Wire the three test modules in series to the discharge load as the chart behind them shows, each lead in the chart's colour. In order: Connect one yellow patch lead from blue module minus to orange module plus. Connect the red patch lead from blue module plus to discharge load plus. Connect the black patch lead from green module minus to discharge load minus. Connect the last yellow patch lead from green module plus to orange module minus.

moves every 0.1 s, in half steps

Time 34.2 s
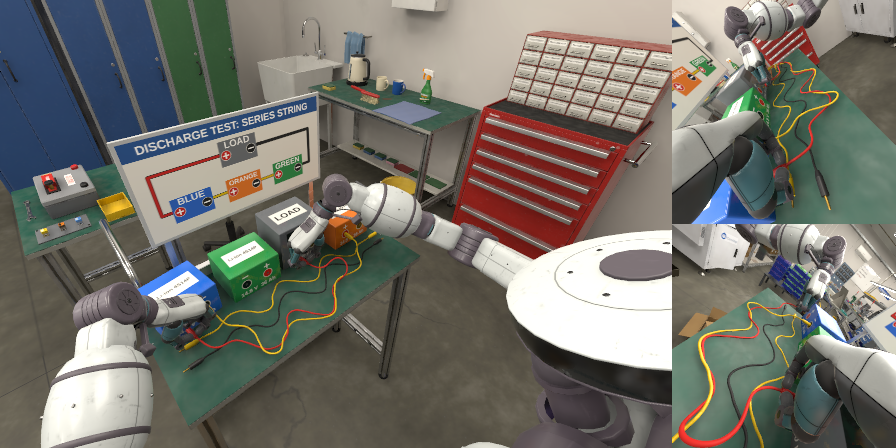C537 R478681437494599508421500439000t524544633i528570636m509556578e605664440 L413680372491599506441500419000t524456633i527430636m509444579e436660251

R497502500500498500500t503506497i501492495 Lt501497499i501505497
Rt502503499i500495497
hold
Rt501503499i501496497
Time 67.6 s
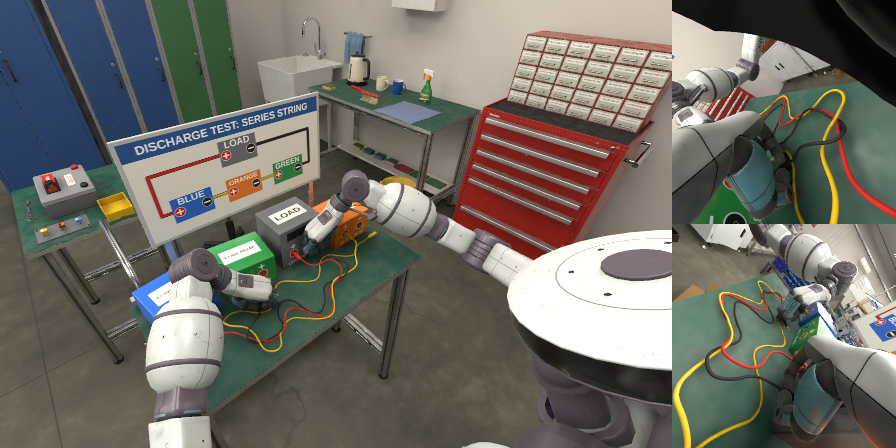C537 R486682454482595523423501437000t526546633i529569636m509556578e615669440 L447691404498595530402504481000t524457633i527429635m509446593e443672285

Lt501498498i501502498m500500498
Lt501495497i501504497m500501496
hold
Lt500497499i500503499m500500496e496494496
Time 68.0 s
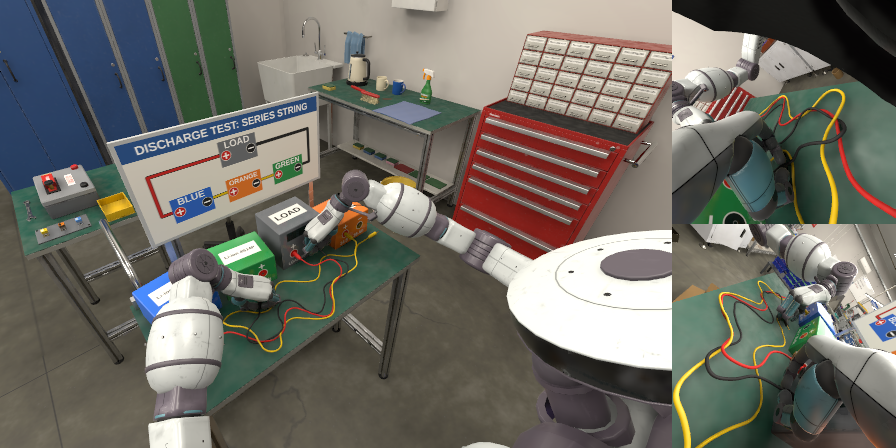C537 R486682454482595523423501437000t526546633i529569636m509556578e615669440 L447691404498595530402504481000t524457632i527430634m509446590e443672285

L500498500499496499500m500500496
L500492500497492500500t500496499i500504499m500500496
L499482501494488500500m500500496
L496474502493482499500m500500496
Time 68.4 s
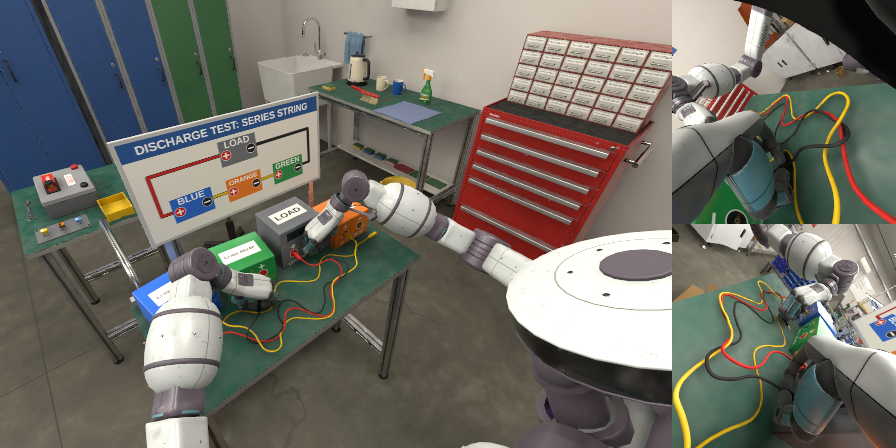C537 R486682454482595523423501437000t526546633i529569636m509556578e615669440 L447689404497596527403504475000t524457633i527430635m509446585e442670284

L492470500490474496500i501504498m500500496
L489470498487470496500
L486474498487470499500m500499497
L484480499489470498500
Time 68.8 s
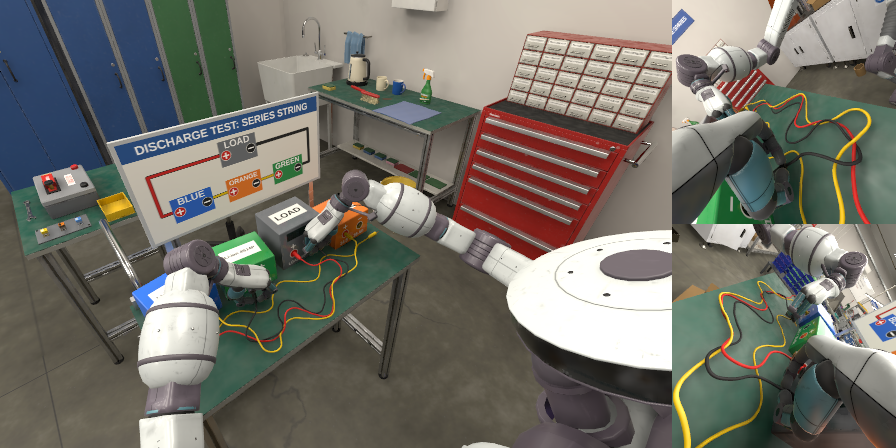C537 R486682454482595523423501437000t526546633i529569636m509556578e615669440 L444683403494598518410503456000t524457633i527430635m509446581e441667284

L483482498489472498500
L483484498489476498500m500499499
L486490498493482499500
L490496499496488499500
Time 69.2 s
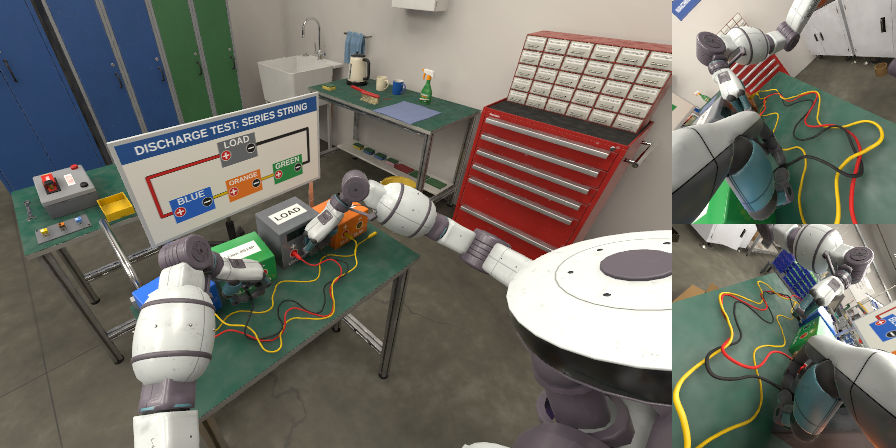C537 R486682454481595523423501437000t526546633i529569636m509556578e615669440 L441680403494599509420500441000t524457633i527430635m509444579e440664284

hold
L500498500500498500500
hold
hold
